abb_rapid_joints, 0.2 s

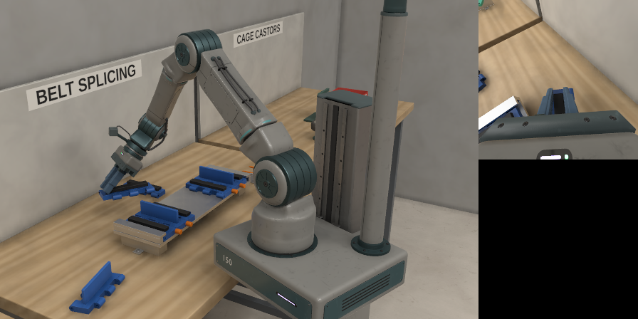R joints 86 46 -3 97 66 49 52, 222 -571 122, 66 -14 -74, -20 -98 0, 19. Torso joints 602. Base. Camera 884 839 802, -59 -72 -36, -77 63 0
MoveAbsJ [86.1,45.5,-3.4,97.1,66.1,48.9,52.2], vmax, fine, tool0;
g_MoveTo 19.2;
Set_torso [602.0];
Set_base [0.0,0.0,0.0];

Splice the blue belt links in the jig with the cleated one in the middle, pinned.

MoveAbsJ [90.9,41.0,-2.0,105.8,72.3,43.7,49.0], vmax, fine, tool0;
g_MoveTo 0.0;
Set_base [-0.1,0.0,0.0];
